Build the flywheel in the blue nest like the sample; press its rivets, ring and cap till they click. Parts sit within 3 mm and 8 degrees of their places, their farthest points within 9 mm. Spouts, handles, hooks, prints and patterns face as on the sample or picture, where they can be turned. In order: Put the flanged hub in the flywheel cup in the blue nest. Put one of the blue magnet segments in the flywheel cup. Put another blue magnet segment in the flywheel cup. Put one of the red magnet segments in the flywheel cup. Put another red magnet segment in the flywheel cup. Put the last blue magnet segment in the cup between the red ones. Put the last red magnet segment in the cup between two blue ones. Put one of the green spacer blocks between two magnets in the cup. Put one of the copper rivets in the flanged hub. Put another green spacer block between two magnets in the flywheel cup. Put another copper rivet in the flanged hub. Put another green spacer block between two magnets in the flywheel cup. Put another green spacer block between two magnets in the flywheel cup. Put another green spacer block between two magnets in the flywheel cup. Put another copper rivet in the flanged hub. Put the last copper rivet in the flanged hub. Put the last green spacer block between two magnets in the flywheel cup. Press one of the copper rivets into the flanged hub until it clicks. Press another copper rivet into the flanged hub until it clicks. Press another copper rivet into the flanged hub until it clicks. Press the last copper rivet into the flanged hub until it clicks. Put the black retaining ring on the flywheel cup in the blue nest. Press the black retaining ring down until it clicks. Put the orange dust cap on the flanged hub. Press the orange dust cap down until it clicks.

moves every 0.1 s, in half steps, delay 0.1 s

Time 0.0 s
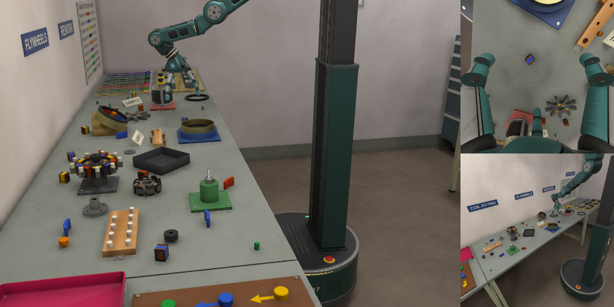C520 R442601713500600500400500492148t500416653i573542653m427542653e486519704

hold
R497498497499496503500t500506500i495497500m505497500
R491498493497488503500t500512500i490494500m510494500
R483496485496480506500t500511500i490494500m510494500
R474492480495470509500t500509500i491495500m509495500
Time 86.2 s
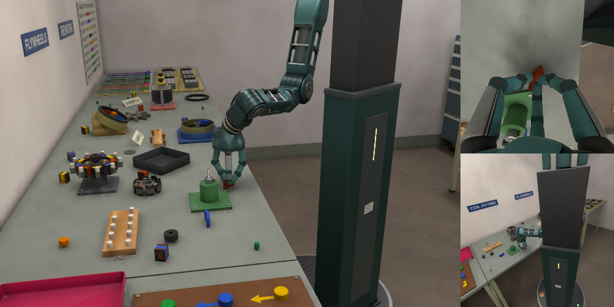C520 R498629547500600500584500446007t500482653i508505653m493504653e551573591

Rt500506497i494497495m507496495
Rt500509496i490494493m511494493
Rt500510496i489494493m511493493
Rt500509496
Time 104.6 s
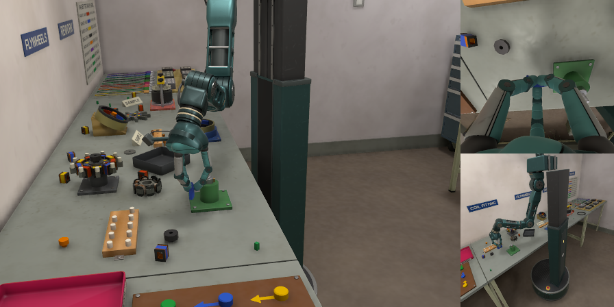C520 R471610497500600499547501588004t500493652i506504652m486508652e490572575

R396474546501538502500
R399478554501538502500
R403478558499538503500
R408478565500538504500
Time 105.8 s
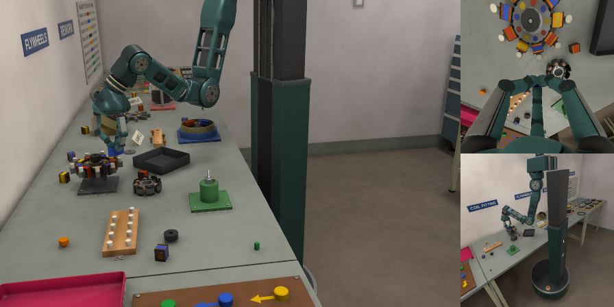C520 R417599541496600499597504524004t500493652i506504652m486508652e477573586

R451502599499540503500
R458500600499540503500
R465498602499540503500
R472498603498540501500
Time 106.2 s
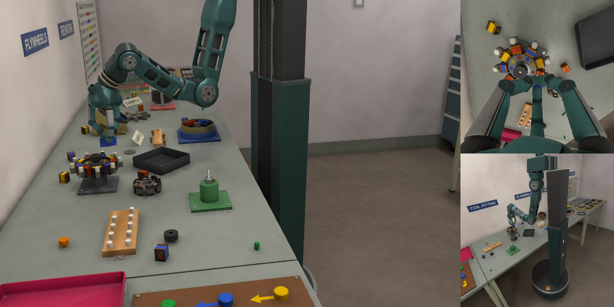C520 R407599561495600499600505495004t500493652i506504652m486508652e476574592

R477500605498540501500
R483502605499540503500
R490504604499540503500
R498508603498540501500
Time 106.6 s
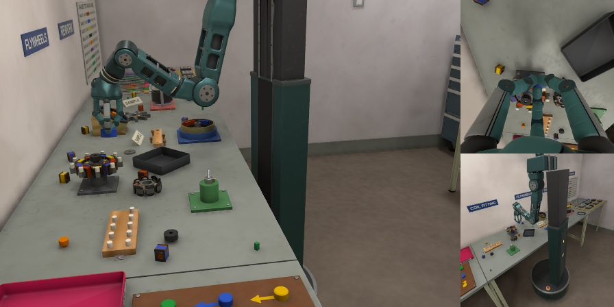C520 R403599583493600498594506466004t500493652i506504652m486508652e477575598

R502508601498540501500
R508510601498540501500
R514512600498540501500
R520512598498540501500
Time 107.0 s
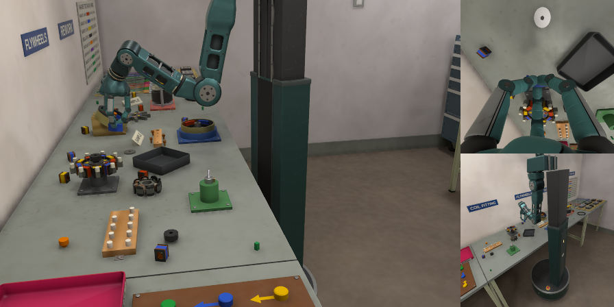C520 R404601604492600498581505441004t500493652i506504652m486508652e479576603

R523510597499540503500
R531510593498540501500
R534510592498540501500
R541512587498540501500
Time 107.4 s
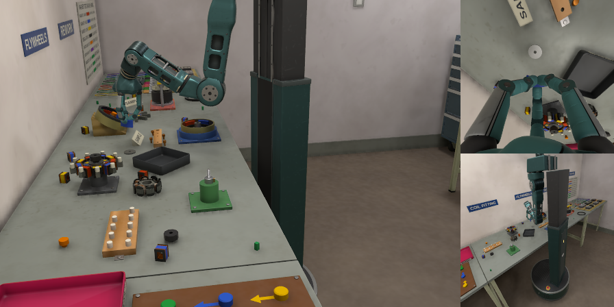C520 R409603624491600498560504420004t500493652i506504652m486508652e483576606

R544512583498540501500
R549510581496540502500
R554510577496540502500
R557510574497540499500
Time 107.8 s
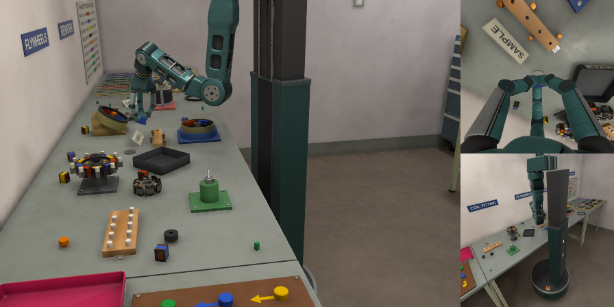C520 R419606642489599497535501406004t500493652i506504652m486508652e487577608

R560512570497540499500
R564512564496540500500
R568512558496540500500
R571510555496540502500
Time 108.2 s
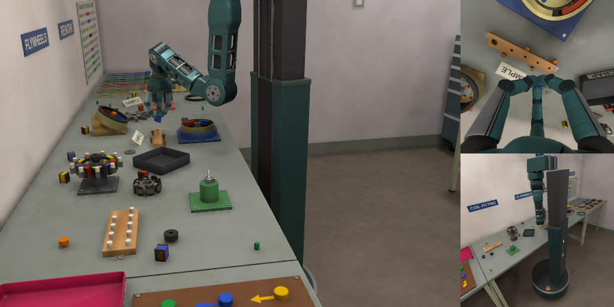C520 R432608656488599497507498400004t500493652i506504652m486508652e491577608

R571510550496540500500
R573510545496540500500
R574512541497538499500
R561512531497530499500
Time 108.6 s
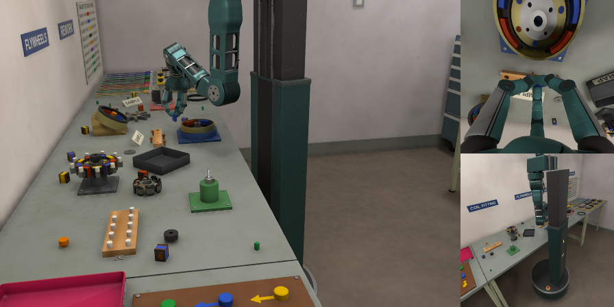C520 R447610666486599497478494403004t500493652i506504652m486508652e493577607

R543510519497520499500
R521506509499510498500
hold
hold
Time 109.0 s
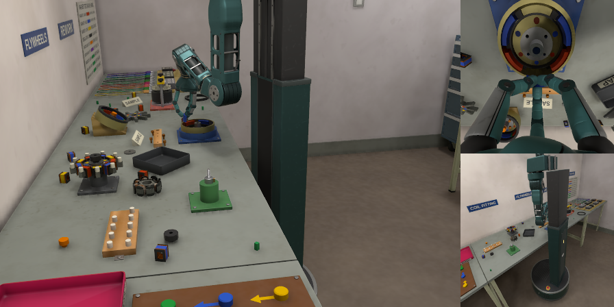C520 R455612670486599498466493406004t500493652i506504652m486508652e494577606

R500498500500500500500
R500498500
hold
hold
R500510500
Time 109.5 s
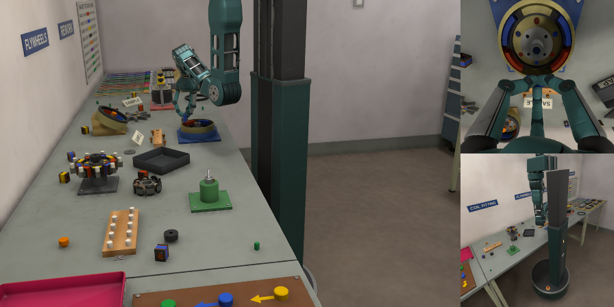C520 R454612670487599498466493406004t500493652i506504652m486508652e494577606

R501518502501500502500
R501524502
R500522500
R497520499
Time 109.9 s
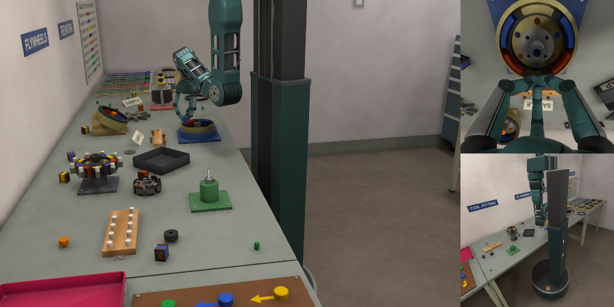C520 R454615670486599498466493406004t500493652i506504652m486508652e495577605

R496516500
R496514500
R497510499
R497504499
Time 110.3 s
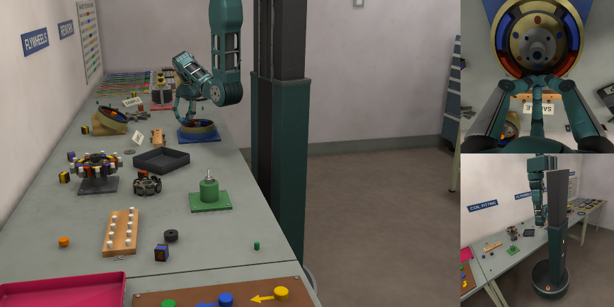C520 R454619670486599498466493406004t500493652i506504652m486508652e496577604

hold
R500500500
hold
Rt500506497i492495496m509495496
Rt500502499i497498499m503498499
Rt500499500i501500500m499500500
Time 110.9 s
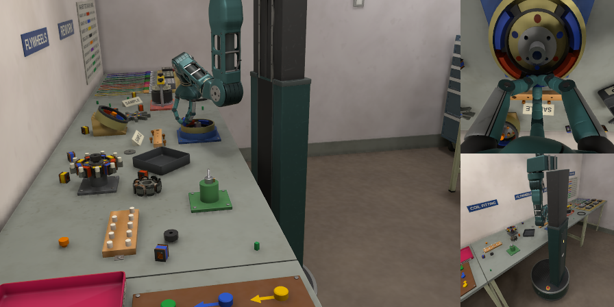C520 R453619670486599498466493406004t500493652i506504652m486508652e496577604

Rt500499500m499501500
Rt500498499i502501499m499501499
Rt500498500i502501500m498501500
Rt500492500i507504500m496503500
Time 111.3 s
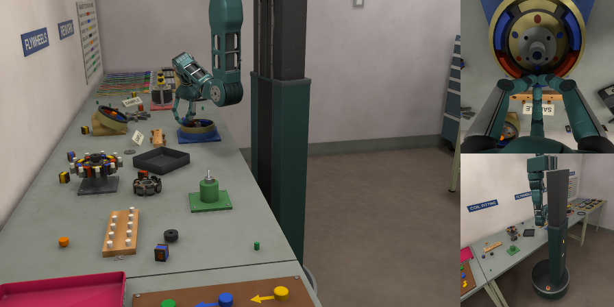C520 R454619670486599498466493406008t500491652i508505652m484509653e496577604

Rt500486500i512507500m491505499
Rt500488500m493504499
Rm497502500
Rm501499501
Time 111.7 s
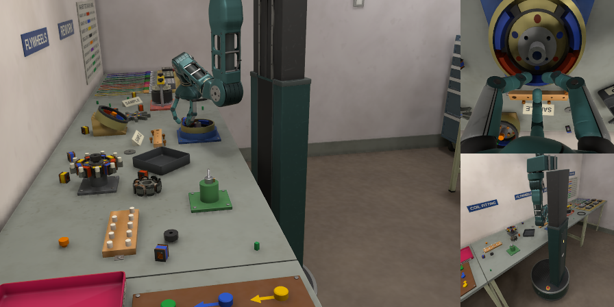C520 R454619670486599498466493406029t500479652i518510652m477513652e496577604

R498494501m503498501
R497488499
R493484499
R488486498
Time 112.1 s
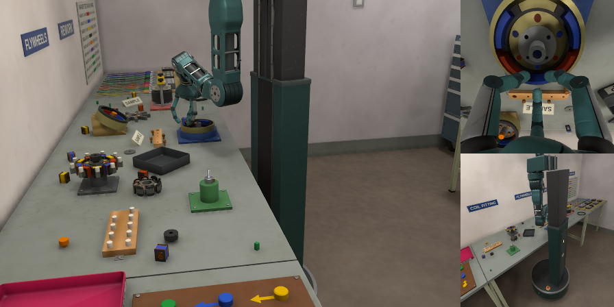C520 R453618670486599498466493406031t500476652i520512652m479512653e495577604

R486492497
R486500497
R490508498
R496514500
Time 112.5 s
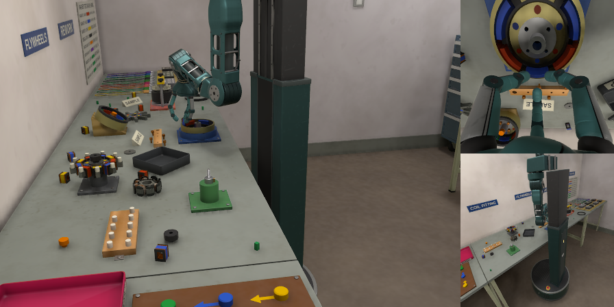C520 R451617669486599498466493406031t500476652i520512652m479512653e494577606

R497514499
R499514498i500500501
R500512500
R500508500t500500501
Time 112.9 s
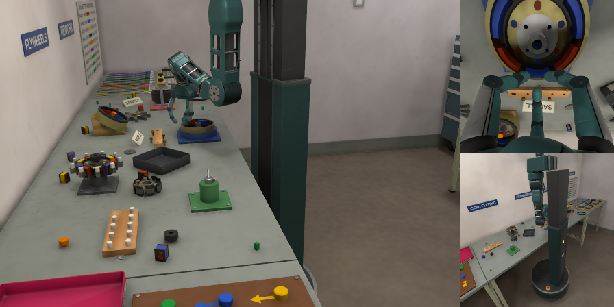C520 R450619669486599498466493406031t500476652i520512652m479512653e494577606

hold
hold
hold
R496484506t500503500i499499501m503498500
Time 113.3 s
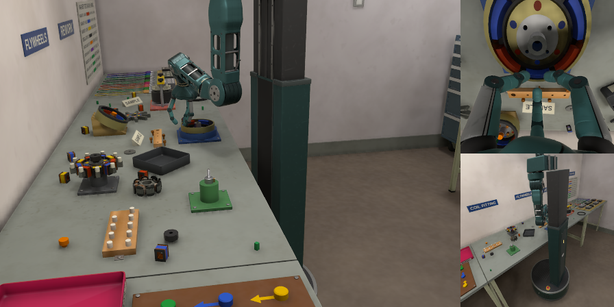C520 R450620669486599498466493406030t500476653i519511652m479512653e494577606

R493464518503496501500t500511496i488493495m514492494
R483450548506488504500t500522489i475486485m526485484
R477450575509482505500t500499501i501501501m499501501
R474450592510478504500t500491504
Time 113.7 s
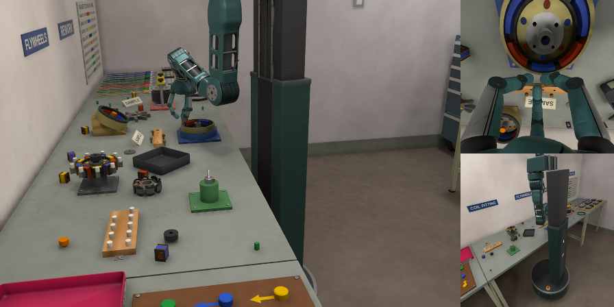C520 R448614673485599499469495405003t500488648i508505647m493504647e492577609

R474452593511476506500
R477454594511476506500i505503502
R480454595513478505500m498501500
R481452595512478503500
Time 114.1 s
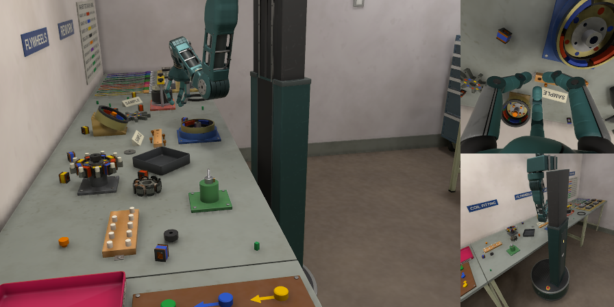C520 R443604693481598503485501401023t500480652i517510652m483510653e484575622

R484452596512478503500
R486454595513478505500
R489456592513480505500
R491464576510484504500
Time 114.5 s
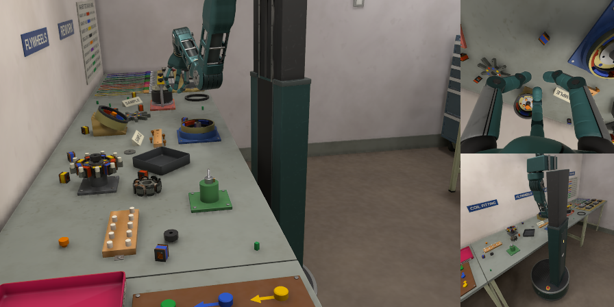C520 R440594713477597508501509400024t500479652i518510653m482510652e479569637

R494474552507488501500
R498486527504494500500
hold
hold
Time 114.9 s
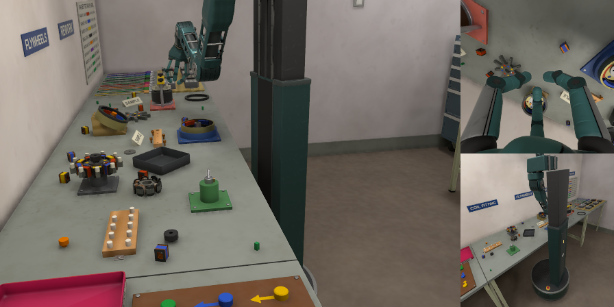C520 R438588725475596511510514402024t500479652i518510653m482510652e477565647

hold
hold
hold
B498500503
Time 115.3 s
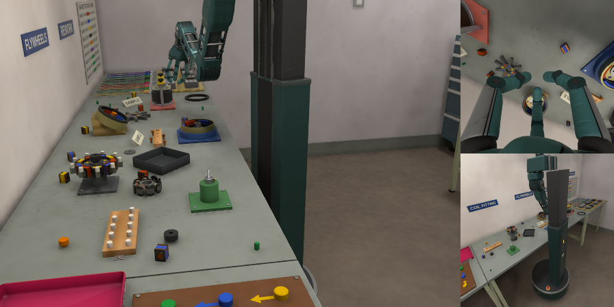C520 R438588725475596511510514402024t500479652i518510653m482510652e477565646

B493500509
B488500517
B482500524
R503500501 B478499531
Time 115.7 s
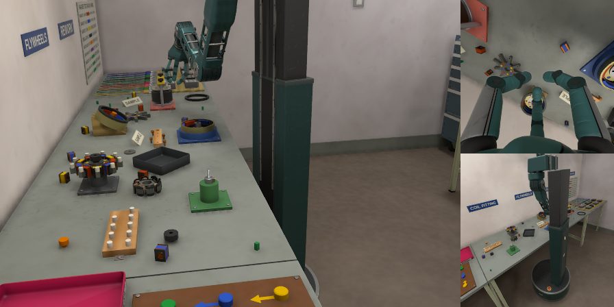C520 R438588724475596511513514402024t500479652i518510653m482510652e479565647

R500500500 B472499538
B468499544
B464498549
B460498556
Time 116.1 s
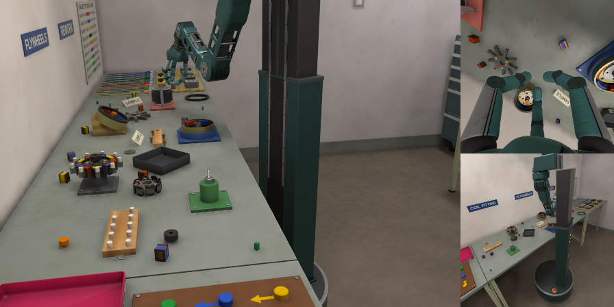C520 R436588720474596508524514404024t500479652i518510653m482510652e485565648

R502500499501498502500 B455497561
B452497565
B448497570
B445496573
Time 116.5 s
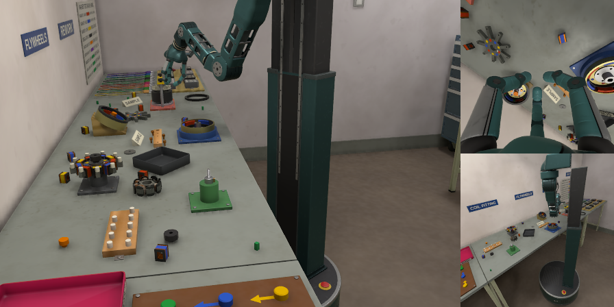C520 R435588713472596503542515410024t500479652i518510653m482510652e496565650

R498500501 B442496578
B441495581
B439495582
B437495585
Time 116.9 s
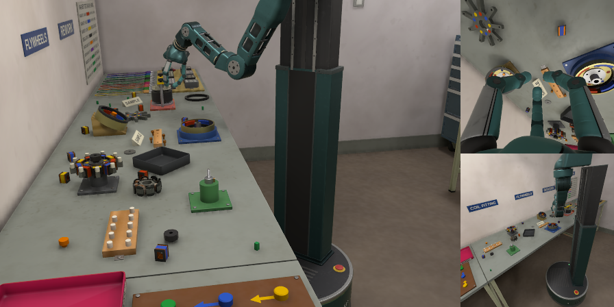C520 R435588704472596497561515422024t500479652i518510653m482510652e509565658

B436495586
B436494588
B435494588
B435494586
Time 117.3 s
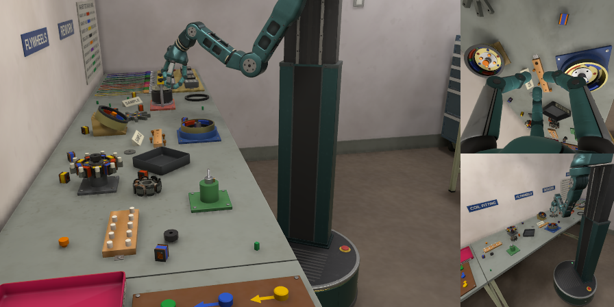C520 R438588695474596489579515440024t500479652i518510653m482510652e521565668

B435494585
B437494585
B438495582
B440495580
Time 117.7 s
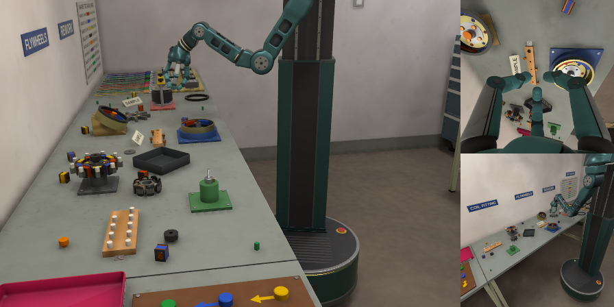C520 R442588688477596483591515462024t500479652i518510653m482510652e529565682

B442495579
B444495576
B447496570
B451496565
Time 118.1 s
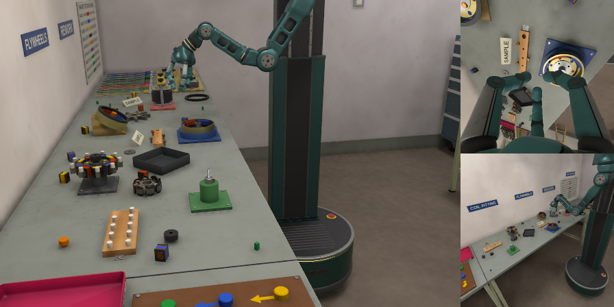C520 R448588682482596479597515484024t500479652i518510653m482510652e534565697

B454496561
R499500498 B458497555
B462497548
B467498542
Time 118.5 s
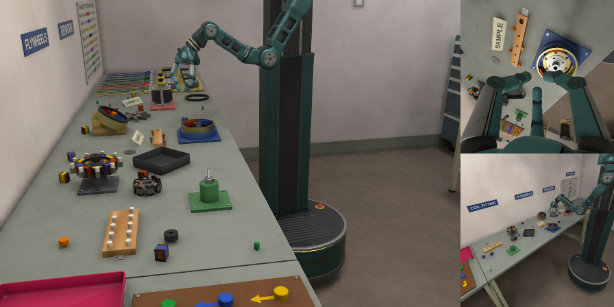C520 R454588678486596476599515501024t500479652i518510653m482510652e536565709

R500500500 B471498535
B476498528
B480499522
B485499515
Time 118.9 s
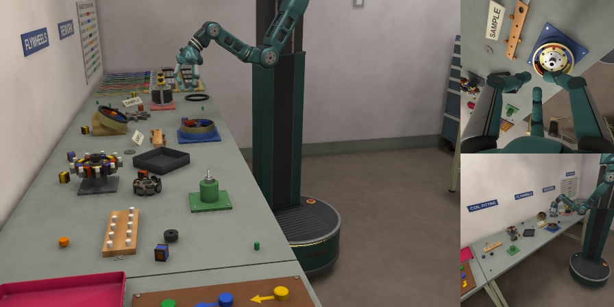C520 R457588676489596474598515513024t500479652i518510653m482510652e535565716

R500500500 B491499509
B496499505
R499500498 B495499499
B488499491
